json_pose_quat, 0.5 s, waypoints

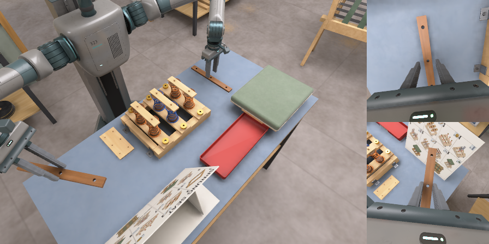R 626 -482 1151, 43 26 -86, 55 -84 2, 29. L 512 366 908, 0 0 -100, 2 -100 0, 49. Base. Camera 1087 -396 1771, -42 39 -82, 70 71 -2
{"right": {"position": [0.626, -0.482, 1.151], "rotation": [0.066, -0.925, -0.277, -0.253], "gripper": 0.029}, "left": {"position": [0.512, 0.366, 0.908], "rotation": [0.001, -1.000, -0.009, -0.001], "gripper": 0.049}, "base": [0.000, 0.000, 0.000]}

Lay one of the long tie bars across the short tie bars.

{"right": {"position": [0.600, -0.277, 1.153], "rotation": [0.125, -0.845, -0.467, -0.227], "gripper": 0.017}, "left": {"position": [0.512, 0.366, 0.906], "rotation": [0.002, -1.000, -0.009, -0.002]}}
